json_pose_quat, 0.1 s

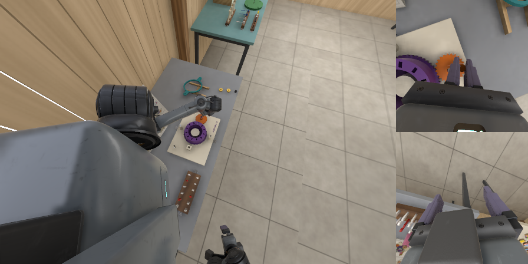R 254 -196 122, 0 0 -100, 0 -100 0, 94. L 283 509 76, -21 39 -90, 87 49 1, 15. Base. Head 80 68. Camera 170 56 857, 6 37 -93, 98 -17 0
{"right": {"position": [0.254, -0.196, 0.122], "rotation": [0.000, -1.000, 0.000, 0.000], "gripper": 0.094}, "left": {"position": [0.283, 0.509, 0.076], "rotation": [0.193, -0.491, -0.841, -0.116], "gripper": 0.015}, "base": [0.000, 0.000, 0.000], "head": [1.397, 1.188]}

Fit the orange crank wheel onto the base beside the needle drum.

{"left": {"rotation": [0.194, -0.490, -0.841, -0.118], "gripper": 0.034}, "head": [1.396, 1.188]}
